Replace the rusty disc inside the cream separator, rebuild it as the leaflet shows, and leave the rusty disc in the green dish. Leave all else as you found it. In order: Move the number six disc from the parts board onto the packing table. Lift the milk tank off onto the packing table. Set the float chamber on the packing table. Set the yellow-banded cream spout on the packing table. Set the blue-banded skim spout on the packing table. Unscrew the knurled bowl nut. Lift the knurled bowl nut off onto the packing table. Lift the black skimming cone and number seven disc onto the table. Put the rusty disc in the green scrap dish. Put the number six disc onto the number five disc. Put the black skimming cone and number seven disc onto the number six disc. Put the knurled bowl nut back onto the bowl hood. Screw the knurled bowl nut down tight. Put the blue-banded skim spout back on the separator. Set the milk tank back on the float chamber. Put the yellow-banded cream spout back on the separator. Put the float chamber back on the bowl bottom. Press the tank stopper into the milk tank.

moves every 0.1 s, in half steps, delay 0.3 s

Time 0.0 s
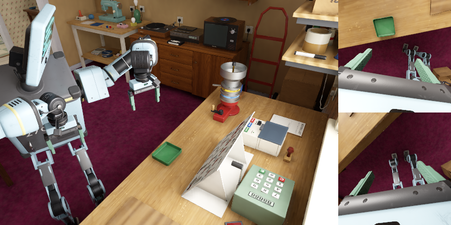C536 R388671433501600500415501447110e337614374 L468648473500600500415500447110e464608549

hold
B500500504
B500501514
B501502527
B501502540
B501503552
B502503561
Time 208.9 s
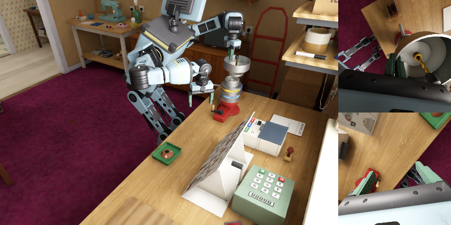C536 R535680518500600500402500481103e460627499 L586650598500600501536501407004e591610673

L501496498
hold
L498506499496500498500e500496504
L499520497e502500505
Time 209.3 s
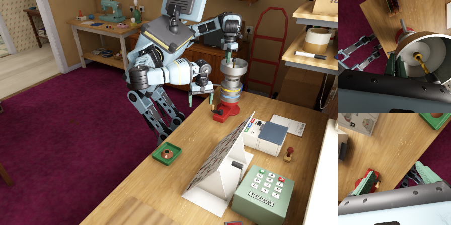C536 R535680518500600499402500481103e460627499 L583653596499600501536501407004e591611671

L499524497e504510500
L499520497e504510500
L498514499
L500512500
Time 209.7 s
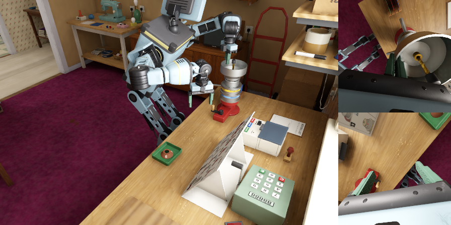C536 R535680518500600499402500481103e460627499 L583656596500600500536500407004e591611672

L500510500
hold
hold
L500502500502500501522
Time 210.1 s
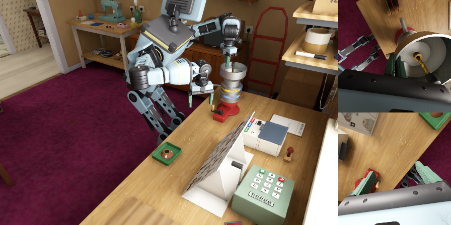C536 R535680519500600499402500481103e460627499 L583660596500600500536500407004e592613672

hold
L500502500500500500500
hold
L500496500
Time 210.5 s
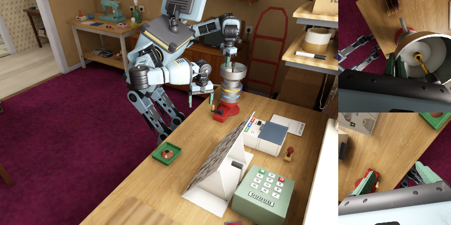C536 R535680519500600499402500481103e460627499 L583660596500600500536500407012e592613672

L500476500
L500454500500504500532
L502432496500522500500
L505420489500540500500
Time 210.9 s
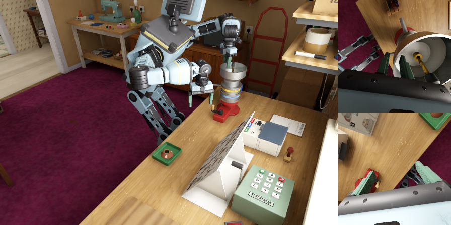C536 R535680519500600499402500481103e460627499 L583659596500600500536500407026e592613672

L511426470500552500500
L519444451502556501500
R500502500502500501500 L523474436501558498500e465494430
L525506432501556498500e465506429
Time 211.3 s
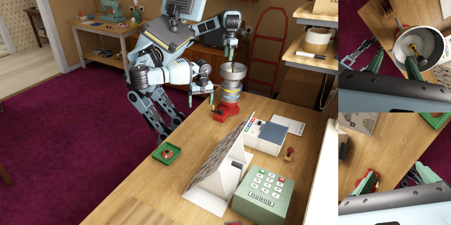C536 R535680519500600499402500481103e460627499 L583644594500600499516500401058e589608670

L519532450500544500500
L513546471500532500500
L507544488498518499500
L502534496498506499462
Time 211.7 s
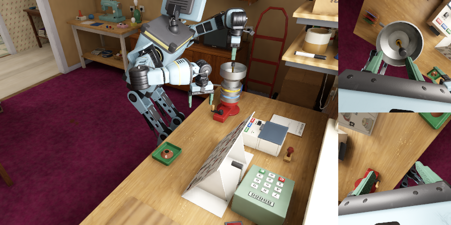C536 R535680519500600500402500481103e460627499 L588641581500600501474500403058e582607656

L500518500
hold
L500500500
hold
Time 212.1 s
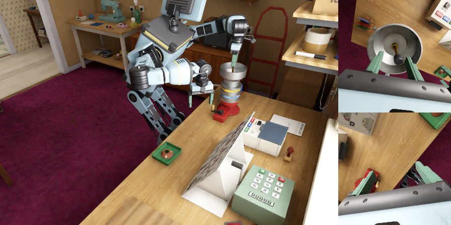C536 R535680519500600500402500481103e460627499 L589649578500600500464500407048e583613653

hold
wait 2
L503500499
L506500496500500500521
hold
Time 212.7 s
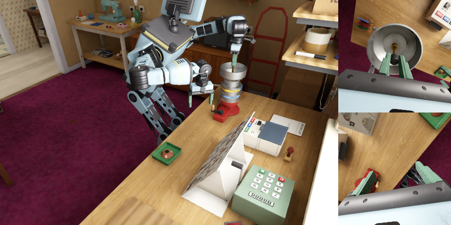C536 R535680519500600500402500481103e460627499 L589649578500600500464500407021e583613653

hold
hold
L500496500
L500478500
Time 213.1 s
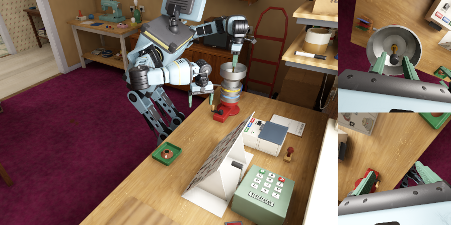C536 R535680519500600500402500481103e460627499 L590649578500600500464500407042e583613652

L503458503500500500540
L514444519501500498540
L527440538500500500540
L542450559500500500540e512464549
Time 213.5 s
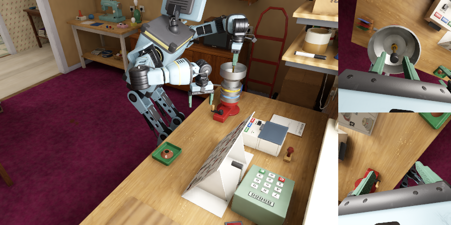C536 R535680519500600500402500481103e460627499 L590646578500600500464500407042e582612652

L552468577e521466568
R500500500 L558482584e528484577
L560496584e531500574
L557512581e531510574
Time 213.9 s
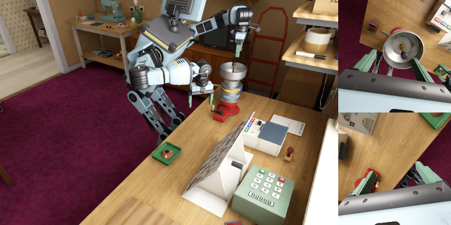C536 R535680519500600500402500481103e460627499 L597634588500600500464500407097e583606657

L550524571e528516566
L535530550
L518530525
L505520509
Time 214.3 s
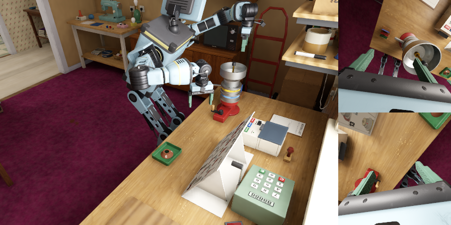C536 R535680519500600500402500481103e460627499 L609635606500600500464500407101e589605674

hold
L500500500
hold
hold
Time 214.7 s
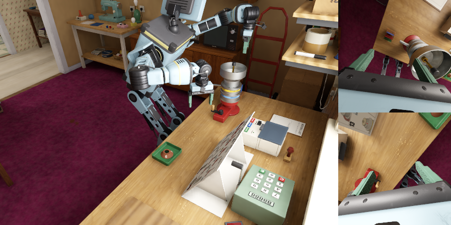C536 R535680518500600500402500481103e460627499 L613640611500600500464500407101e592608682

hold
hold
hold
hold
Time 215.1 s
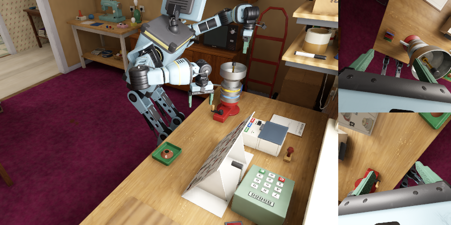C536 R535680519500600500402500481103e460627499 L613640611500600500464500407101e592608682

hold
hold
hold
hold
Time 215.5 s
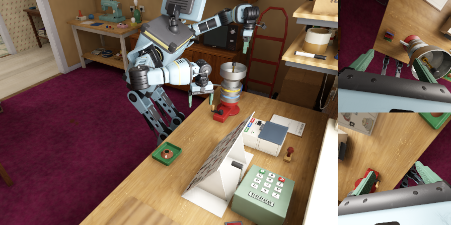C536 R535680519500600500402500481103e460627499 L613640611500600500464500407101e592608681

done
